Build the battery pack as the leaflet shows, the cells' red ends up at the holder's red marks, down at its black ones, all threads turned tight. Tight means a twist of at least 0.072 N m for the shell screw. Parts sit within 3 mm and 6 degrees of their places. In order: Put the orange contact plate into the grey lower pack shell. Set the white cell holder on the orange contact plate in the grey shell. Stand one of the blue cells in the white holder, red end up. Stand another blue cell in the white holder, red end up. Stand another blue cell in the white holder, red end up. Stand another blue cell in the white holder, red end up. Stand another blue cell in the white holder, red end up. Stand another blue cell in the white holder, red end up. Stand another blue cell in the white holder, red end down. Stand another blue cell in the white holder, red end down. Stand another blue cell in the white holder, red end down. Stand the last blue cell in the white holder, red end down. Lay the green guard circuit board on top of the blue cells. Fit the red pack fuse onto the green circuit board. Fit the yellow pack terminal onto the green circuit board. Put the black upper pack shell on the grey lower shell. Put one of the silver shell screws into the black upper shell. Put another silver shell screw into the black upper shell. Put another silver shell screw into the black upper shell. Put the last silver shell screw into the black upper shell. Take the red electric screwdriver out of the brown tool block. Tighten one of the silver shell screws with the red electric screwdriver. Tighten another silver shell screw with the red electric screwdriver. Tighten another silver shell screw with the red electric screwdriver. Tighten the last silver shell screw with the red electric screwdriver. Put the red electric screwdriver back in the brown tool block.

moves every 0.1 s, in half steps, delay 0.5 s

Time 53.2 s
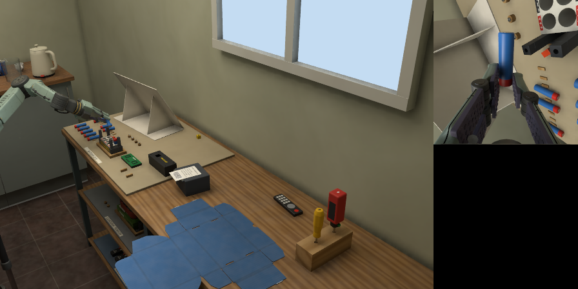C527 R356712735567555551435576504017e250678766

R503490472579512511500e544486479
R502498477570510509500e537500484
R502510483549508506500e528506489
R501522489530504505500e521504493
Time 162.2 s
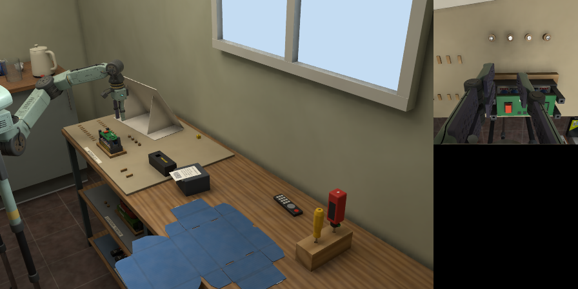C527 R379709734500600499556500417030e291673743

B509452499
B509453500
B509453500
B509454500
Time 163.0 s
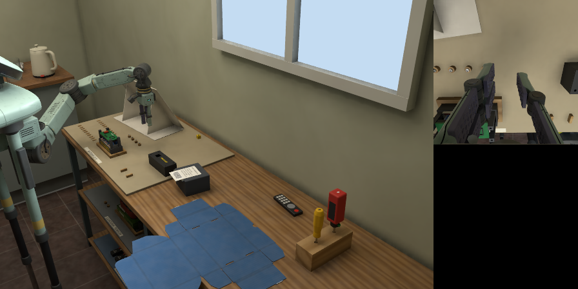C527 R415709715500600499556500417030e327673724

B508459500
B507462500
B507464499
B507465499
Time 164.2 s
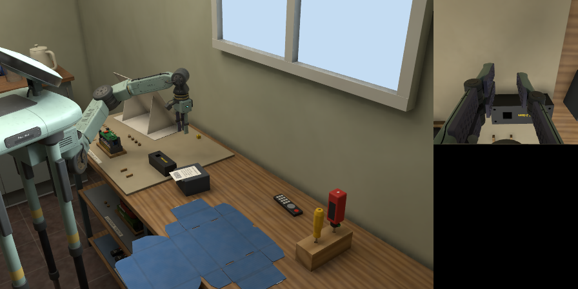C527 R459709691499600500555500417030e372673701

B501490500
B501494500
B501497500
hold
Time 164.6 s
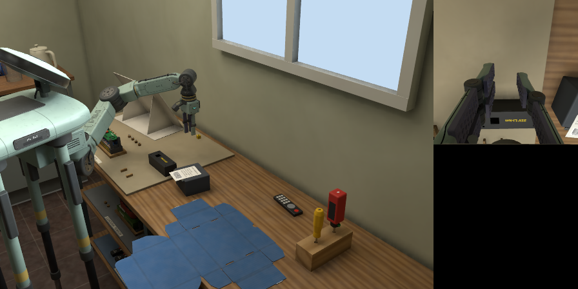C527 R467709688499600500556500417030e380673696

hold
hold
R500508523
R502518549
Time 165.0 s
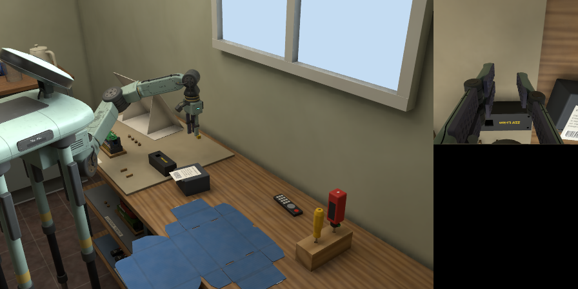C527 R471709686500600500556500417030e384673694

R503528578
R504532596500502500500
R502538607e502522508
R503540611502502500500e507520504
R504538613e517524502
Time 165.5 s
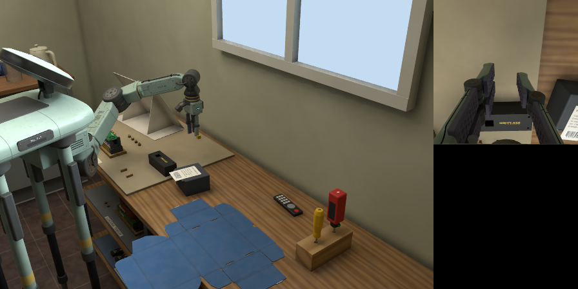C527 R471710687500600500555500417030e384673694

R503540611502502500500e525526500
R504538604e532526496
R502540597502502500500e535526493
R503536569e527520493
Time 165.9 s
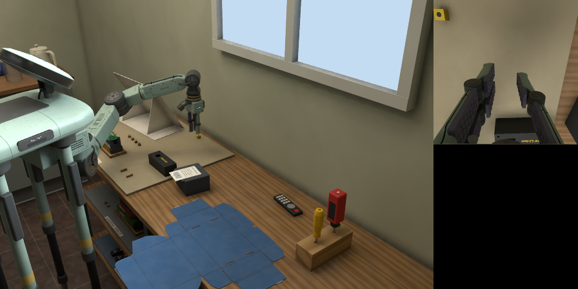C527 R471716706499600499555499416030e385678696

R503530543
R502516518
hold
R500500502
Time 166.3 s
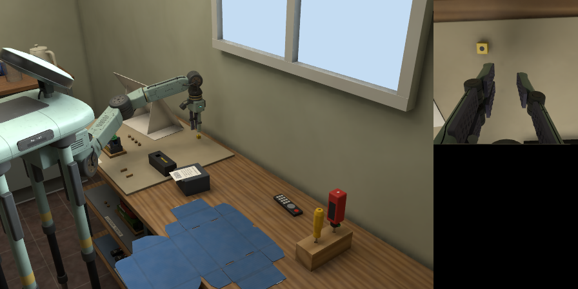C527 R471724729499600499554499416030e390684696

hold
hold
R503518495501502498500
R504536493
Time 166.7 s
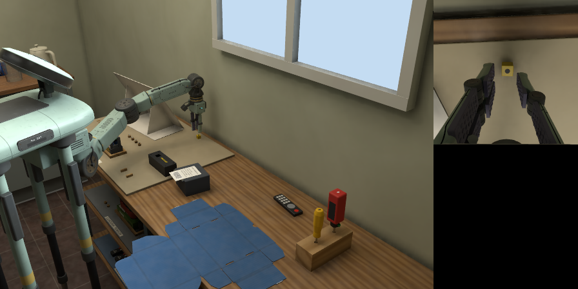C527 R472730739499600499553500415030e395687695

R503544495500502500500
R501534498
R500518500
hold
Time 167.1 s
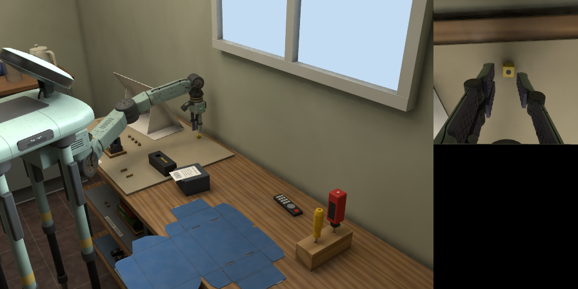C527 R472730739500600500553500415030e395687695

hold
R500500500500500500480
hold
hold
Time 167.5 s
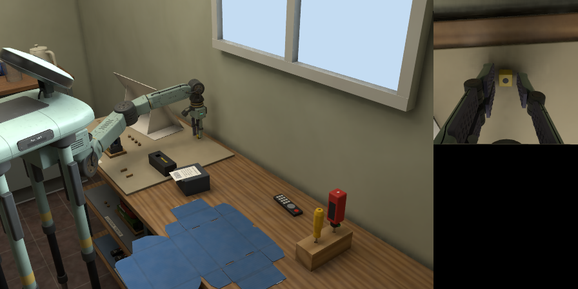C527 R472738738500600500552500415030e393691697

hold
hold
hold
hold
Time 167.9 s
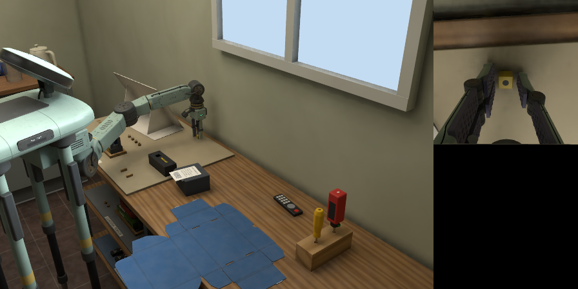C527 R472739738500600500552500415028e393691697

hold
R498474499
R488450495
R457440484e451466510
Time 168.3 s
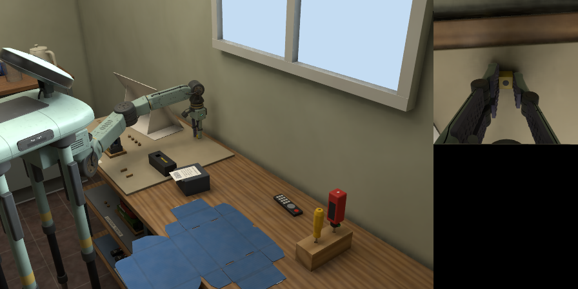C527 R472739738500600500552500415018e393691697

R421452473e403466523
R396466464500498500500e376474525
R386474459498498500500e369482519
R384480457496498501500e374488509
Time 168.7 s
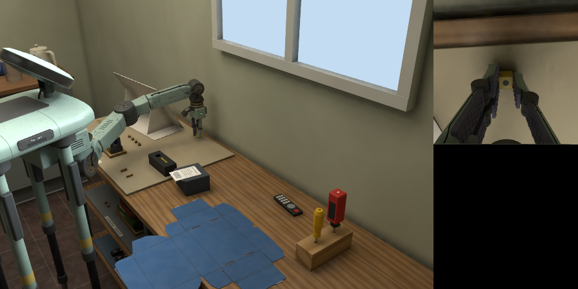C527 R472735738500600500552500415018e393691697

R382482458496498501500e376492500
R384484459e382492491
R382482458499498502500e382492482
R383482459499498502500e386496475
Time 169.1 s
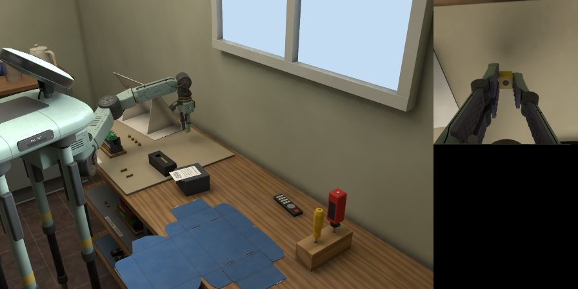C527 R456726732501600502553501415018e375684700

R383482461498498500500e389498468
R382480464498498500500e391498459
R383476468e393474442
R392478472499498502500e404470438
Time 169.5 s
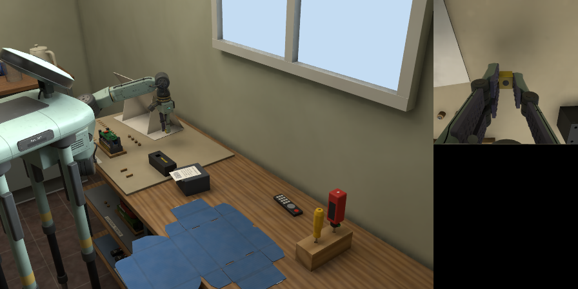C527 R432722723501600501554500416018e349682700

R403480475e420484444
R413484481498498500500e430502452
R418484484e437508454
R411486481498498500500e432494437
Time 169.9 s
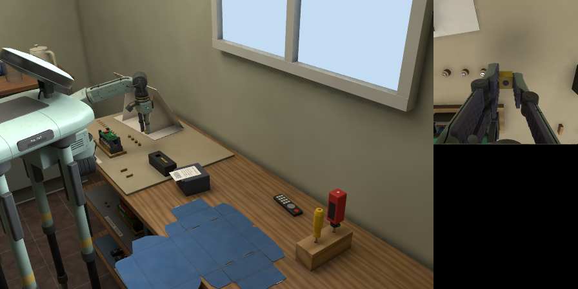C527 R407718715501600501555501417018e325681693

R408490480e433484424
R428504485e448496441
R455518493e467510467
R481520497
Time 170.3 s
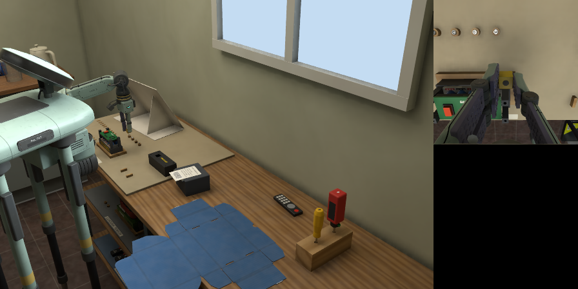C527 R388714710501600501556501417018e307678681

hold
hold
hold
R499506504500498500500
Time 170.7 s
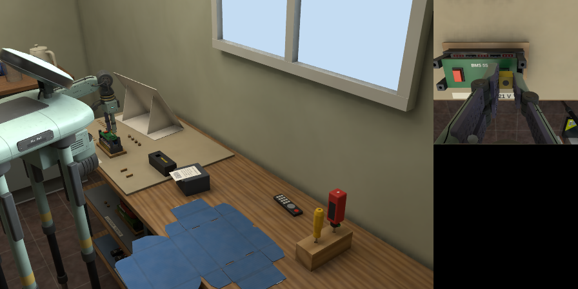C527 R372714706501600501557500418018e294677668

R499510504
R501512504500498500500
R500512502
R500514500
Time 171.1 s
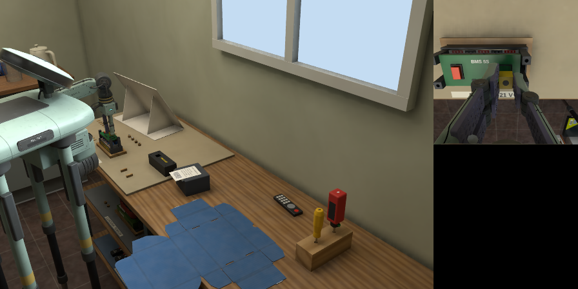C527 R370715706500600500557500418018e292678666

R500514500
hold
hold
hold
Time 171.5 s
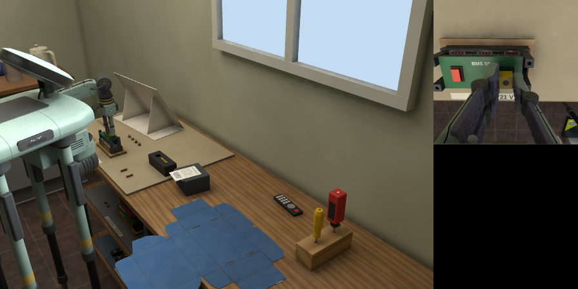C527 R370717707500600500558500418018e292679666

R500508500
R500514500
R500520500
R500526500
R500528500
R500530502
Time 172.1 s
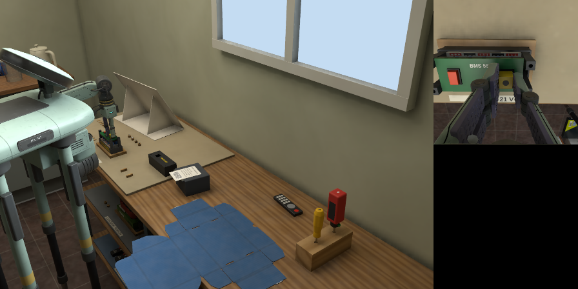C527 R370719707500600500558500418018e292680667

hold
hold
R498528500
hold
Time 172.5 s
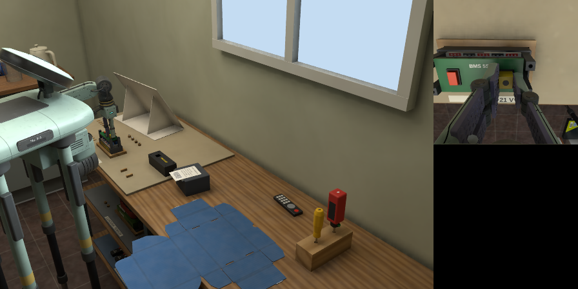C527 R370720707500600501558501418018e292681667

hold
R500518500
R500510500
R500502500
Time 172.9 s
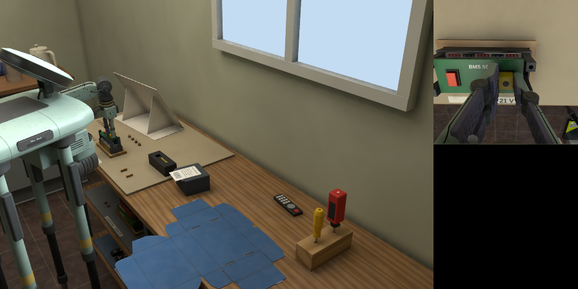C527 R370720707501600501558501418018e292681667

R498496500e501492498
R498494500
hold
hold
